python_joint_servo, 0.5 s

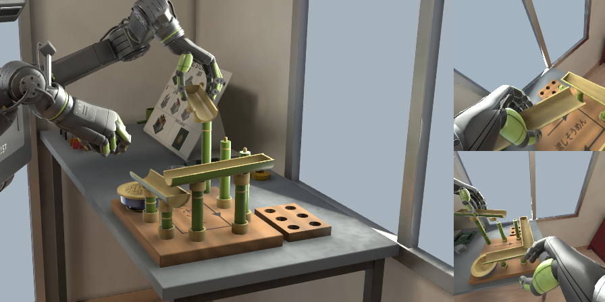R joints 37 74 3 121 103 -80 52, 384 -258 246, -4 64 -77, 100 6 0, 34, tips 15 22 125, 24 71 126, 6 71 126, -10 40 66, -21 39 59. L joints 114 21 -80 86 77 -95 81, 534 37 292, 4 -17 -99, -97 -25 1, 47, tips 15 -13 124, 21 -76 125, 4 -75 125, -13 -75 121, -28 -75 109. Torso joints 251. Base. Camera 699 -1471 582, -6 96 -27, 100 7 2
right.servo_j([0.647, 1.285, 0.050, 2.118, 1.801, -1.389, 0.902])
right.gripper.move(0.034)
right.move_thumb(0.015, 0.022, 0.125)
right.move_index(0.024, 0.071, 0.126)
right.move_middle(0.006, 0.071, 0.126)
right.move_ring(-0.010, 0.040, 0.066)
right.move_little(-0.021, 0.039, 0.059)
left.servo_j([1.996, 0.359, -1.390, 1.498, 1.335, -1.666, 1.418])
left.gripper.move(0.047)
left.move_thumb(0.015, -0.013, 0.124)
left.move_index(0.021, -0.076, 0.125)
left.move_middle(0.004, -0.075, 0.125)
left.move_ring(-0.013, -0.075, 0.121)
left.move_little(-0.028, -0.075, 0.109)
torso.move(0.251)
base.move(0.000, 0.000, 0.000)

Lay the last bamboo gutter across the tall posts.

right.servo_j([0.653, 1.286, 0.045, 2.121, 1.801, -1.388, 0.906])
right.move_middle(0.006, 0.071, 0.125)
right.move_little(-0.022, 0.039, 0.059)
left.servo_j([1.977, 0.025, -1.483, 0.951, 1.232, -1.609, 1.406])
left.gripper.move(0.032)
left.move_thumb(0.015, -0.025, 0.123)
left.move_index(0.021, -0.069, 0.125)
left.move_middle(0.004, -0.071, 0.124)
left.move_ring(-0.013, -0.074, 0.122)
